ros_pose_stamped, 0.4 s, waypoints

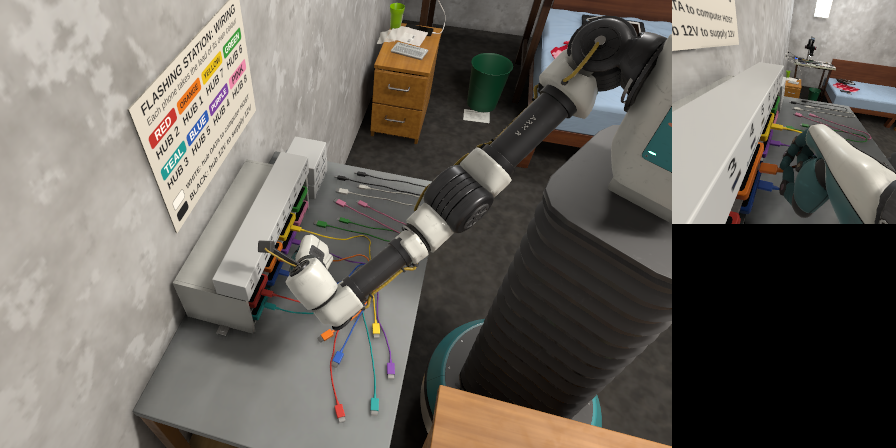R 463 -487 881, 10 -51 -86, -93 -34 9, 0, tips 12 43 104, 20 48 107, 7 45 63, -11 43 56, -22 42 51. Base. Camera 846 45 1768, -45 -47 -76, -72 69 0
pose: {position: {x: 0.4635, y: -0.4868, z: 0.8807}, orientation: {x: 0.797, y: -0.542, z: 0.191, w: 0.189}}
gripper: {position: 0.0000}
thumb: {thumb_x: 0.0122, thumb_y: 0.0425, thumb_z: 0.1043}
index: {index_x: 0.0199, index_y: 0.0477, index_z: 0.1066}
middle: {middle_x: 0.0066, middle_y: 0.0454, middle_z: 0.0627}
ring: {ring_x: -0.0106, ring_y: 0.0431, ring_z: 0.0561}
little: {little_x: -0.0218, little_y: 0.0420, little_z: 0.0512}
base: {forward: 0.0000, left: 0.0000, turn_left: 0.000}

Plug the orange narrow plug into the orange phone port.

pose: {position: {x: 0.4669, y: -0.4950, z: 0.8826}, orientation: {x: 0.796, y: -0.543, z: 0.191, w: 0.188}}
gripper: {position: 0.0003}
thumb: {thumb_x: 0.0200, thumb_y: 0.0592, thumb_z: 0.0929}
index: {index_x: 0.0237, index_y: 0.0314, index_z: 0.0922}
middle: {middle_x: 0.0066, middle_y: 0.0455, middle_z: 0.0627}
ring: {ring_x: -0.0108, ring_y: 0.0433, ring_z: 0.0557}
little: {little_x: -0.0214, little_y: 0.0420, little_z: 0.0513}
base: {forward: 0.0000, left: 0.0001, turn_left: 0.000}
